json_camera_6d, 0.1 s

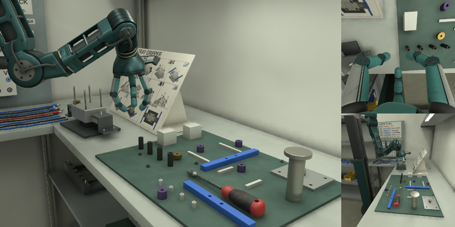R -110 -25 983, 7 96 29, 4 28 -96, 42, tips 0 -29 152, 25 15 152, -25 14 153. Base. Camera 361, 0 -97 -26
{"arm": {"position": [-0.110, -0.025, 0.983], "rotation": [0.997, -0.082, 0.014, 0.036, 0.284, -0.958], "gripper": 0.042, "thumb": [0.000, -0.029, 0.152], "index": [0.025, 0.015, 0.152], "middle": [-0.025, 0.014, 0.153]}, "base": [0.000, 0.000, 0.000]}

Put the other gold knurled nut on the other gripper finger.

{"arm": {"position": [-0.073, 0.007, 0.960], "rotation": [0.999, -0.043, 0.007, 0.018, 0.260, -0.966], "gripper": 0.041, "thumb": [0.000, -0.029, 0.152], "index": [0.025, 0.015, 0.152], "middle": [-0.025, 0.014, 0.153]}, "base": [0.000, 0.000, 0.000]}
